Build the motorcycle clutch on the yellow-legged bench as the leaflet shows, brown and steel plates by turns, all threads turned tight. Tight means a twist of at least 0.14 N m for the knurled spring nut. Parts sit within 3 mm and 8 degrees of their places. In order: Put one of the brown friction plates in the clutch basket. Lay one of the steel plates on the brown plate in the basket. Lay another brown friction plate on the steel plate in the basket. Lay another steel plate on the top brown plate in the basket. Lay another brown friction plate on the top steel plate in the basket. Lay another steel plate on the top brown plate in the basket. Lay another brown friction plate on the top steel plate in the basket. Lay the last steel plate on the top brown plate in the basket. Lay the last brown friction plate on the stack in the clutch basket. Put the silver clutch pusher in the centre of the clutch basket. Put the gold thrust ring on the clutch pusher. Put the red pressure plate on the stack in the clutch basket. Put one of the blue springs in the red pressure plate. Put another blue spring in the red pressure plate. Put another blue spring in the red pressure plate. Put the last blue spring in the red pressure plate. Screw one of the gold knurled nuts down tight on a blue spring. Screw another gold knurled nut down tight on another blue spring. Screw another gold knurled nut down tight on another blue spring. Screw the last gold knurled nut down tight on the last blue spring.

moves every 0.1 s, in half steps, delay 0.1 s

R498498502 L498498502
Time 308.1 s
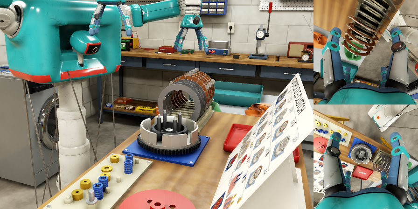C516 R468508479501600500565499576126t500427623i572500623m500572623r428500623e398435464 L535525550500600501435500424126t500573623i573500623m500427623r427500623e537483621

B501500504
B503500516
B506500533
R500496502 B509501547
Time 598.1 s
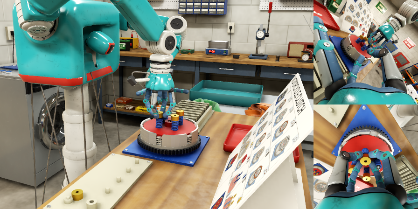C516 R504568469500600500541500591026t500481623i519500622m500520623r480500623e460468434 L508565517527500404500400500012t500513623i596500609m500487623r407500611e523509605

Rt500497500i502500500
R500496500500498500500i502500500
R500496500500474500500t500498500m500501500r499500500
R498496500500442500500e500506496
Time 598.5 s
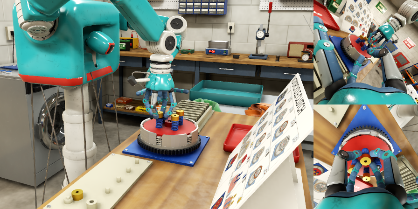C516 R504568469500600500533500594031t500478623i522500623m500522623r478500623e460468434 L508565517527500404500400500012t500513623i596500609m500487623r407500611e523509605

R498498500500416500500
R498498500500400500500
R498498500500394500500
R498496500502392500500
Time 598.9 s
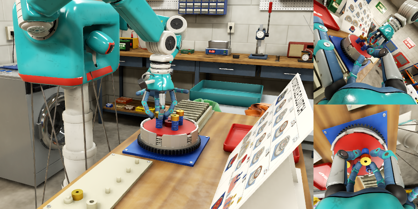C516 R504568469500600500464500593032t500477623i523500623m500523623r477500623e459471432 L508565517527500404500400500012t500513623i596500609m500487623r407500611e523509604

R498496500502392500500e498510494
R498498500500392500500
R500498502500390500500
R498498500500390500500
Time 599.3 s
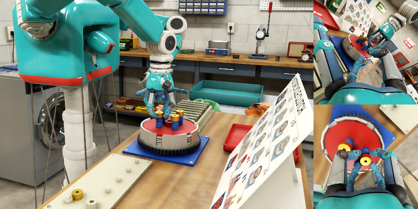C516 R504568469500600500407500536032t500477623i523500623m500523623r477500623e458473430 L508565517527500404500400500012t500513623i596500609m500487623r407500611e523509604

R498496500500392500500
R498496500500392500500e498504496
R498498500500390500500
R498498502500390502500
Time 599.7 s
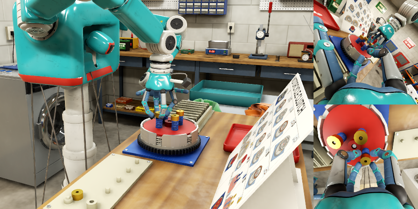C516 R504568469500600500410500457032t500477623i523500623m500523623r477500623e458475429 L508565517527500404500400500012t500513623i596500609m500487623r407500611e523509604

R498498500502392502500
R500498500502392500500
R498498500500390500500e498504496
R498496500500390500500
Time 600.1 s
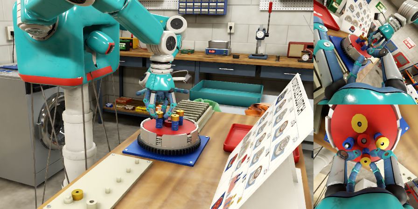C516 R504568469500600500471500404032t500477623i523500623m500523623r477500623e457477427 L508565517527500404500400500012t500513623i596500609m500487623r407500611e523509604

R498496502500392500500
R498498500500392500500
R498498500502390502500e500506498
R498498500502390502500
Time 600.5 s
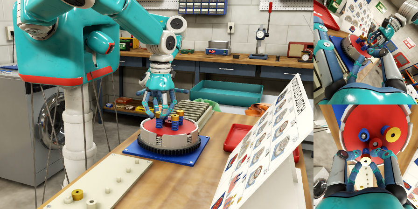C516 R504568469500600500550500414032t500477623i523500623m500523623r477500623e457479426 L508565517527500404500400500012t500513623i596500609m500487623r407500611e523509604

R500496502500392500500
R498496500500392500500
R498498500500392500500e500502500
R498498500502392500500t500503500i499500500m500498500r502500500
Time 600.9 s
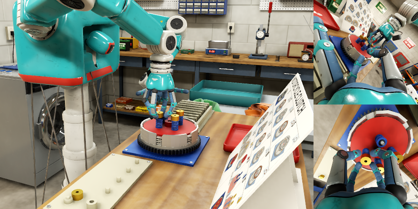C516 R504568469500600500598500478032t500477623i523500623m500523623r477500623e456480426 L508565517527500404500400500012t500513623i596500609m500487623r407500611e523509604

R498496502500408500500t500505500i496500500m500496500r505500500
R498498500500434500500t500505500
R498498500500480500500t500505500i496500500m500496500r505500500
R498498500500528500500t500505500i496500500m500496500r505500500
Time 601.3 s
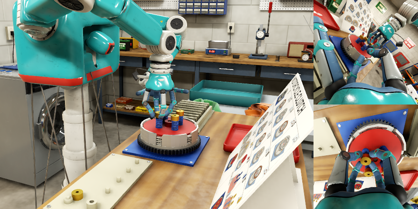C516 R504568469500600500597500524023t500482623i519500623m500519623r482500623e456481425 L508565517527500404500400500012t500513623i596500609m500487623r407500611e523509604

R498498502500568500500t500503500i496500500m500496500r505500500e504492506
R500498502500596500500t500501499i499500500m500499500r501500499
R500498500500608500500t500505497i494500497m500493497r507500496
R498498500500610500500t500510495i489500494m500488494r513500493
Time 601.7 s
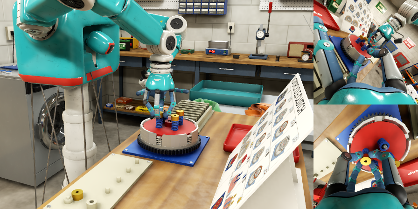C516 R504568469500600500592500461021t500483623i518500623m500518623r483500623e456480426 L508565517527500404500400500012t500513623i596500609m500487623r407500611e523509605

R498498500498610500500t500513494i485500492m500484492r518500491e502492504
R498496500498610500500r516500492
R500496500498610498500
R500496500500610498500m500485492e502488506
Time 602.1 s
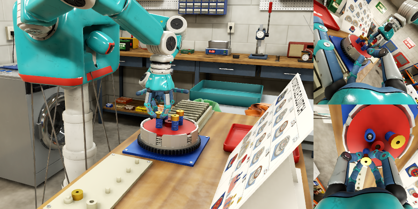C516 R504568469499600500533500406019t500484623i517500622m500517623r484500623e457479427 L508565517527500404500400500012t500513623i596500609m500487623r407500611e523509604

R498496500500610498500
R500496500498610500500
R500496500498610500500
R498496500498610498500
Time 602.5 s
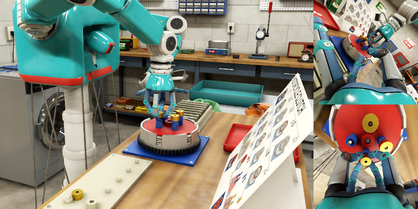C516 R504568469499600500452500412019t500484623i517500622m500517622r484500623e457477428 L508565517527500404500400500012t500513623i596500609m500487623r407500611e523509604

R498496500500610498500e502490506
R498496500500610498500
R498496500498610500500
R498496500498610500500e505490508
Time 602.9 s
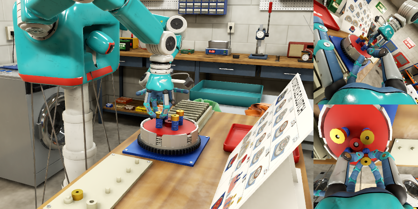C516 R504568469500600500401500486019t500484623i517500622m500517622r484500623e458475429 L508565517527500404500400500012t500513623i596500609m500487623r407500611e523509604

R498496500500610500500
R498496500500610500500
R498496500498612500500e505486510
R498496500498610500500
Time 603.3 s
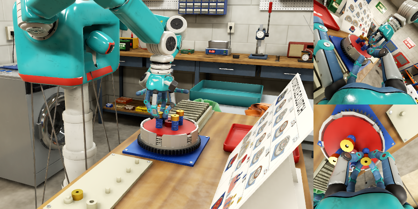C516 R504568469500600500417500556019t500484623i517500622m500517622r484500623e459473430 L508565517527500404500400500012t500513623i596500609m500487623r407500611e523509604

R498496500498610498500
R496496500500610498500e503484512
R496496500500610500500
R498496502500608500500t500510495i488499494m500487493r513499493
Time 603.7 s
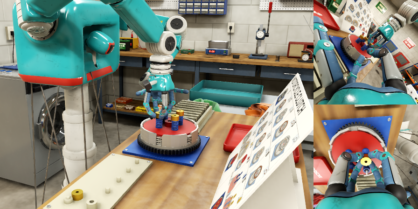C516 R504568469500600500485500599019t500484623i517500622m500517622r484500623e459470433 L508565517527500404500400500012t500513623i596500609m500487623r407500611e523509604

R498496502500598500500t500504498i495500498m500494498r506500498
R498496502500584500500t500499500i501500500m500501500r499500500
R498496502500554500500t500498500i502500500m500502500r498500500
Rt500497500i503500500m500503500r497500500
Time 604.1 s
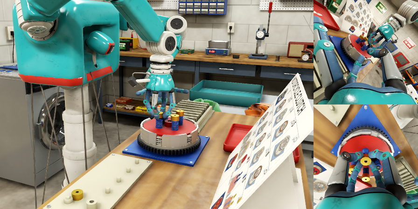C516 R504568469500600500544500590023t500482624i519500623m500518623r482500623e460468434 L508565517527500404500400500012t500513623i596500609m500487623r407500611e523509605

Rt500497500i504500500m500504500r496500500
R498498500t500495499i505500500m500504500r496500500
Rt500497500i502500500
R498498500500492500500t500498500i501500500r498500500
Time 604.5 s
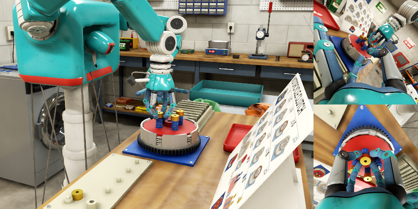C516 R504568469500600500545500589031t500477623i523500623m500522623r478500623e460468434 L508565517527500404500400500012t500513623i596500609m500487623r407500611e523509605

R498498500500464500500
R498498500500434500500
R498498500500410500500r498500500
R498498500500398500500m500501500r499500500e497508492
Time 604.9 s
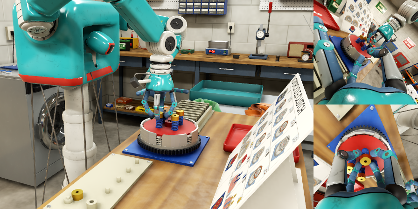C516 R504568469500600500502500600032t500477623i523500623m500522623r477500623e459470433 L508565517527500404500400500012t500513623i596500609m500487623r407500611e523509604

R498496500500392500500
R498496500500390500500
R498498500500390500500
R498498500500390500500
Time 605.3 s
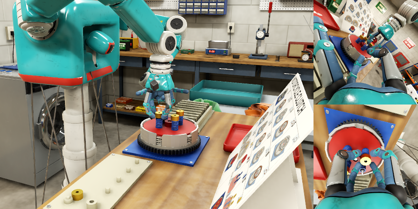C516 R504568469500600500428500570033t500477623i523500623m500523623r477500623e459472430 L508565517527500404500400500012t500513623i596500609m500487623r407500611e523509604

R500496500500390500500e498508494
R498498500502390502500
R498498502502390502500
R498498500500390500500
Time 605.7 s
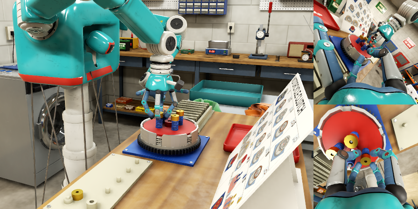C516 R504568469499600500400499493033t500477623i523500623m500523623r477500623e458475429 L508565517527500404500400500012t500513623i596500609m500487623r407500611e523509604

R498496500500390500500e498506496
R498496500502390500500
R500496500502390500500
R498498500500390500500e500506498
